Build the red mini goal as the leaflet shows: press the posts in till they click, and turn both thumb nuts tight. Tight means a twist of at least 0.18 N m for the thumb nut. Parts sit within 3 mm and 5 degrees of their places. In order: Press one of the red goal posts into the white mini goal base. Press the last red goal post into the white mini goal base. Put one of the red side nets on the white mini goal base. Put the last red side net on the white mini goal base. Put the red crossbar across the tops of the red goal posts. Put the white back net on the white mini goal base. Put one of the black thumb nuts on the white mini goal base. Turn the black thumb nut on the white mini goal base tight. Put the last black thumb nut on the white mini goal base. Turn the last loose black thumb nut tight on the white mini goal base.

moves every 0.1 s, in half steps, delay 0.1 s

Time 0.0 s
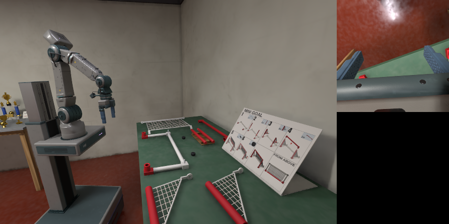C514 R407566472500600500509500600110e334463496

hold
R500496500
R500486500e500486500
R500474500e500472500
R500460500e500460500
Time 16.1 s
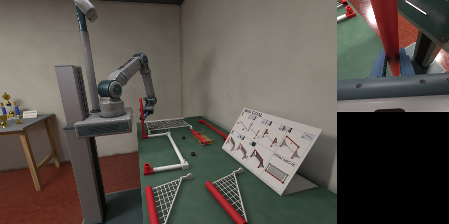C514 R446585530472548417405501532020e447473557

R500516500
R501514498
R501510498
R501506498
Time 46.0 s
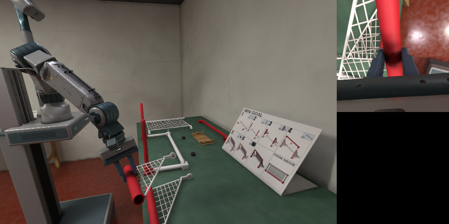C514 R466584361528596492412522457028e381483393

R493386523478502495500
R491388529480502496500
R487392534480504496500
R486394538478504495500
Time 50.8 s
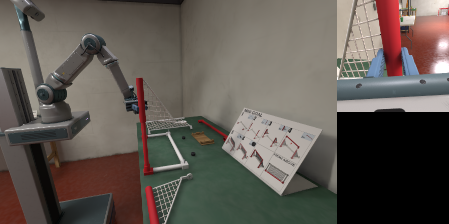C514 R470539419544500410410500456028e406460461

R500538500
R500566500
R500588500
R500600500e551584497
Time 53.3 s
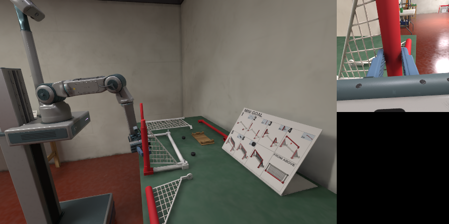C514 R470597419544499410410501456028e428511463

R491500516
R490500532500500500500e501502511
R480496546e500496515
R476492545
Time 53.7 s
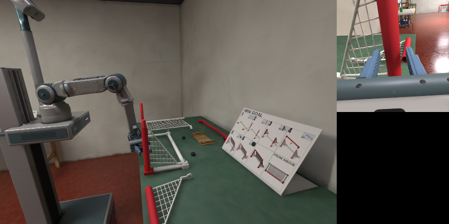C514 R468596423544500410410501456044e428510464

R479490542
R483490535
R490494520
hold
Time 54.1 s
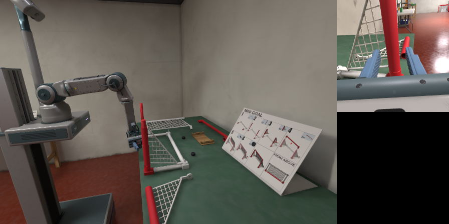C514 R464595431544500410410501456044e427508468

hold
hold
R493484502504500501511
R484464505511500504500
R472438508520500504500e481404475
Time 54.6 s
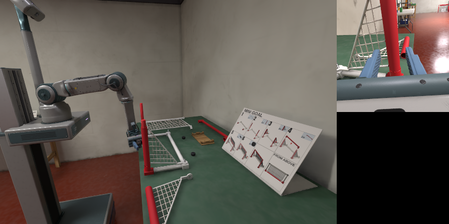C514 R464594431544501410410501456053e427507469

R464422510525500506500e468382469
R460410507528498504500e452366464
R461406505528498504500e438360464
R461404498529500507500e422360461
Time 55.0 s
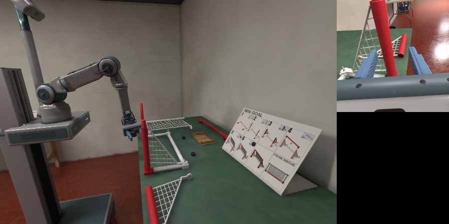C514 R457579433545517412411505456055e421484463

R463404493529500507500e405362462
R464404482529500507500e388366463
R466406475529500507500e372376467
R470412461529500507500
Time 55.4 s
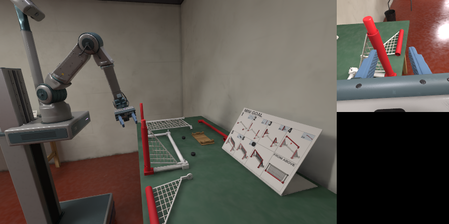C514 R450562433544534417411510456055e402456456

R475420446529500507500
R484432430529498507500
R494450417529498507500
R508478406529500507500
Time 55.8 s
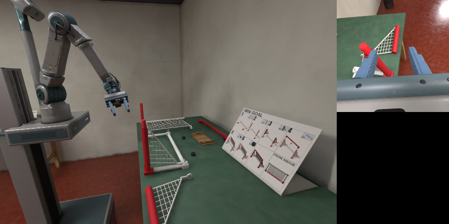C514 R444542422543555428410515458055e374436452

R518504403531500508500
R525528405531498508500
R532544411529498507500
R535560421529498507500
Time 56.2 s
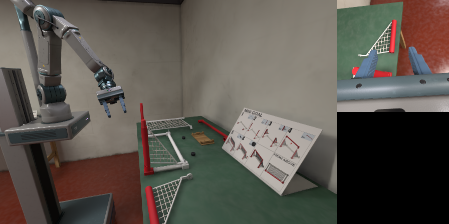C514 R447542402540571442410519461055e366433445

R539572428529498507500e541548414
R539578437529500507500e538560403
R539584443529500507500e533572393
R540588452529498507500e525584386
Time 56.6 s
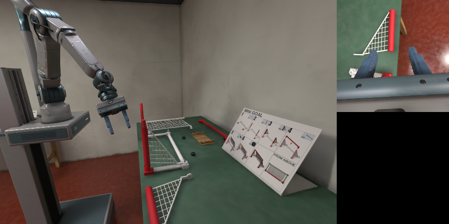C514 R454556387536583458409522465055e374443428

R540592458527498506500e516598381
R541594462529498507500e512612387
R539596468529498507500e511622399
R540596473529498507500
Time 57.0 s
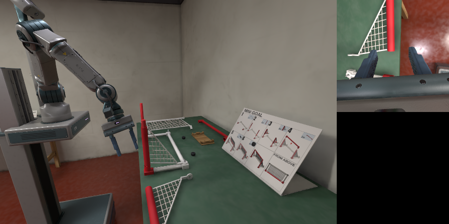C514 R462574377532592477408524470055e378463405

R539596476527498506500
R538592480527498506500
R535586488525498506500
R526566491518500503500
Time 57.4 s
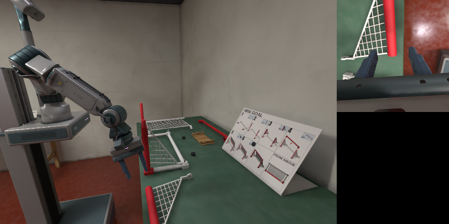C514 R470594372527596496407525474055e382490390

R516542495512500502500
R507518498
hold
R501500503
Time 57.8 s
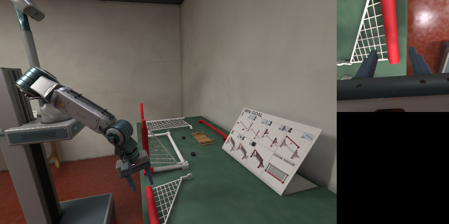C514 R474604370525597506406526476055e385505388

hold
hold
hold
R504516501500500500483
R510536503
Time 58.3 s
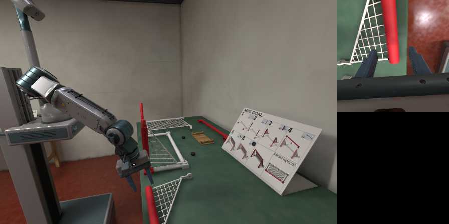C514 R474604370525597506406526476055e385505388

R515556505
R517564505
R517562505
R514552502
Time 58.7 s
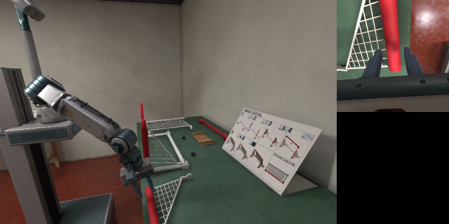C514 R477614371525597506406526476038e389513389

R510538501
R506526502
R504514501
hold
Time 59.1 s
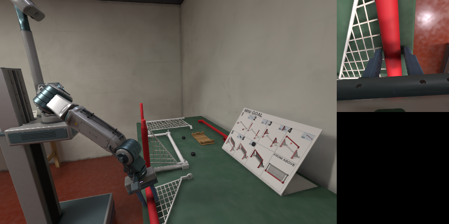C514 R479623372525597506406526476038e392521391

hold
R500500500500500500461
hold
hold
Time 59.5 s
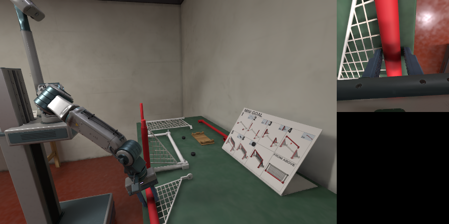C514 R479623372525597506406526476030e393522392

hold
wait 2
R499480502
R499456502
R500422500e488444492
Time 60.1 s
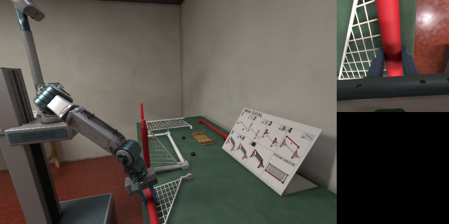C514 R479623372525597506406526476028e392521391

R500402500e480436490
R501388498
R500386500
R500384500
